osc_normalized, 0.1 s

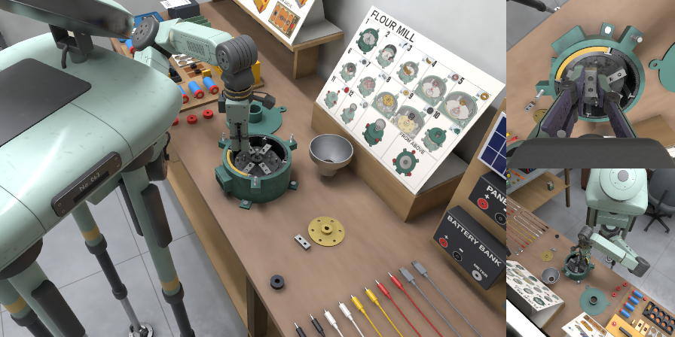R 422 -150 947, 0 -1 -100, 88 48 -1, 16. Base. Camera -224 -598 1651, 59 38 -71, 53 -85 0

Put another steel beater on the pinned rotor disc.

[0.005, 0.007, -0.054, 0.003, -0.004, 0.014, 1.00, 0.000, 0.000, 0.000]
